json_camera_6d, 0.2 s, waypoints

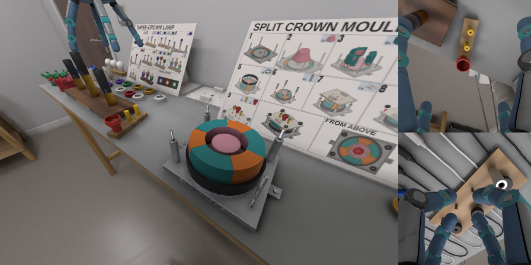R 809 233 -84, -1 79 62, -59 49 -64, 28, tips 0 -21 123, 21 0 123, 0 21 123, -21 0 123. L -222 -220 329, 1 79 62, 80 -37 47, 126, tips 0 73 123, 73 0 123, 0 -72 124, -73 0 123. Base. Head 11 38. Camera 250, 0 -79 -62
{"right": {"position": [0.809, 0.233, -0.084], "rotation": [0.806, 0.372, -0.461, -0.592, 0.490, -0.639], "gripper": 0.028, "thumb": [0.000, -0.021, 0.123], "index": [0.021, 0.000, 0.123], "middle": [0.000, 0.021, 0.123], "ring": [-0.021, 0.000, 0.123]}, "left": {"position": [-0.222, -0.220, 0.329], "rotation": [-0.596, -0.491, 0.635, 0.803, -0.371, 0.466], "gripper": 0.126, "thumb": [0.000, 0.073, 0.123], "index": [0.073, 0.000, 0.123], "middle": [0.000, -0.072, 0.124], "ring": [-0.073, 0.000, 0.123]}, "base": [0.000, 0.000, 0.000], "head": [0.200, 0.667]}

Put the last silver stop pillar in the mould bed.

{"right": {"position": [0.825, 0.265, -0.104], "rotation": [0.811, 0.362, -0.460, -0.585, 0.497, -0.640], "gripper": 0.028, "thumb": [0.000, -0.020, 0.122], "index": [0.021, 0.000, 0.123], "middle": [0.000, 0.020, 0.123], "ring": [-0.021, 0.000, 0.123]}, "left": {"position": [-0.222, -0.220, 0.329], "rotation": [-0.596, -0.491, 0.635, 0.803, -0.371, 0.466], "gripper": 0.126, "thumb": [0.000, 0.073, 0.123], "index": [0.072, 0.000, 0.123], "middle": [0.000, -0.073, 0.123], "ring": [-0.073, 0.000, 0.123]}, "base": [0.000, 0.000, 0.000], "head": [0.199, 0.667]}
